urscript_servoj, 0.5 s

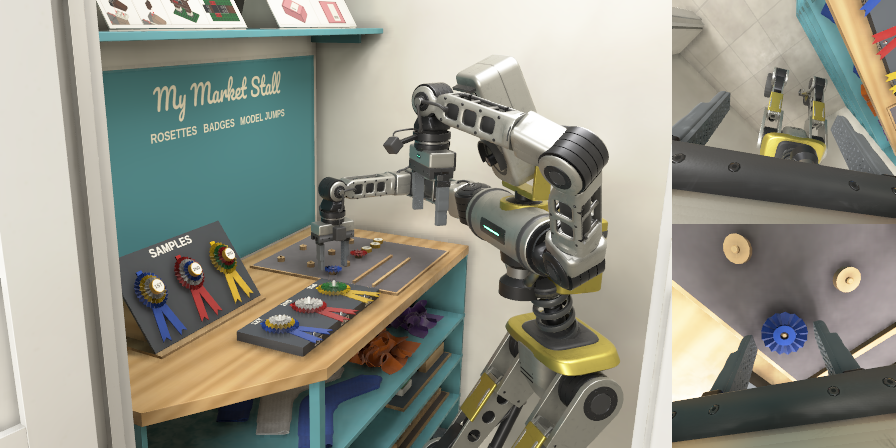R joints 75 86 -73 107 -90 92 93, 367 -431 899, 0 0 -100, -95 -31 0, 62. L joints 154 34 -110 100 143 -101 61, 313 135 1192, 0 0 -100, 0 -100 0, 110. Torso joints 347. Base. Camera 789 1346 1533, -23 -93 -27, -97 24 0
servoj([1.3089, 1.4957, -1.2699, 1.8720, -1.5782, 1.6139, 1.6282]) # right
rq_move(111) # right
servoj([2.6864, 0.5991, -1.9185, 1.7384, 2.5016, -1.7687, 1.0705]) # left
rq_move(0) # left
set_torso([0.347])
set_base([0.000, 0.000, 0.0000])

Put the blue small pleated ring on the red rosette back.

servoj([1.2970, 1.4994, -1.2770, 1.8762, -1.5840, 1.5944, 1.6293]) # right
rq_move(160) # right
set_base([0.000, 0.000, -0.0001])
